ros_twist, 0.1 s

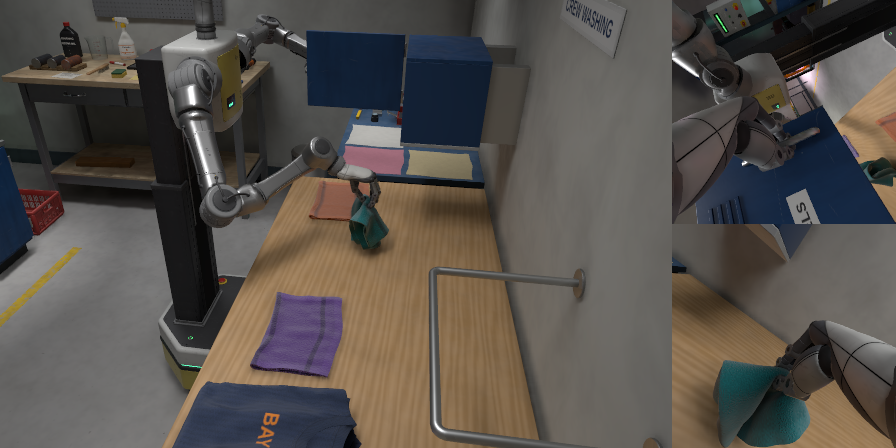R 628 -232 971, 30 0 -95, 95 0 30, 4, tips 16 35 135, 26 54 136, 10 57 138, -11 52 132. L 381 294 1206, 40 -88 -25, 91 42 0, 0, tips 18 -46 133, 25 -53 135, 6 -49 133, -12 -51 131. Base. Camera 724 -1695 1749, -12 85 -51, 99 14 1

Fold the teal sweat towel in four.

right_twist: {linear: {x: 0.052, y: -0.001, z: 0.016}, angular: {x: 0.01, y: -0.51, z: -0.04}}
right_gripper: {position: 0.000}
right_thumb: {thumb_x: 0.000, thumb_y: 0.000, thumb_z: 0.000}
right_index: {index_x: 0.000, index_y: 0.000, index_z: 0.000}
right_middle: {middle_x: 0.000, middle_y: 0.000, middle_z: 0.000}
right_ring: {ring_x: 0.000, ring_y: 0.000, ring_z: 0.000}
left_twist: {linear: {x: 0.000, y: 0.000, z: 0.000}, angular: {x: 0.00, y: 0.00, z: 0.00}}
left_gripper: {position: 0.000}
left_thumb: {thumb_x: 0.000, thumb_y: 0.000, thumb_z: 0.000}
left_index: {index_x: 0.000, index_y: 0.000, index_z: 0.000}
left_middle: {middle_x: 0.000, middle_y: 0.000, middle_z: 0.000}
left_ring: {ring_x: 0.000, ring_y: 0.000, ring_z: 0.000}
cmd_vel: {linear: {x: 0.000, y: 0.000}, angular: {z: 0.00}}
